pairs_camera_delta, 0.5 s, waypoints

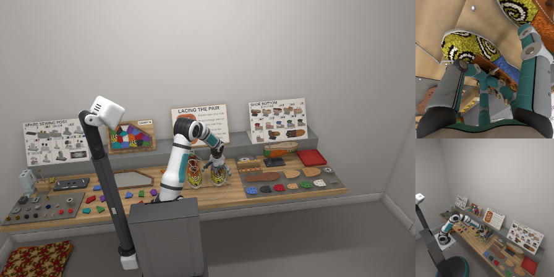R 62 200 1784, 3 64 77, 20 -75 63, 0, tips 0 -8 131, 89 -29 145, 4 10 133, -5 4 134, -90 -30 145. Base. Camera 1203, -5 -85 -53

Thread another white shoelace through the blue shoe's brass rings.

position x=-5 y=+2 z=+4 rotation rx=+6.9 ry=-1.4 rz=+1.1 grip=-1 thumb thumb_x=+0 thumb_y=+2 thumb_z=-1 index index_x=+0 index_y=+0 index_z=+0 middle middle_x=-1 middle_y=-5 middle_z=-3 ring ring_x=+4 ring_y=-2 ring_z=-3 little little_x=+0 little_y=+0 little_z=+0 | base forward=+0 left=+0 turn_left=+0.0
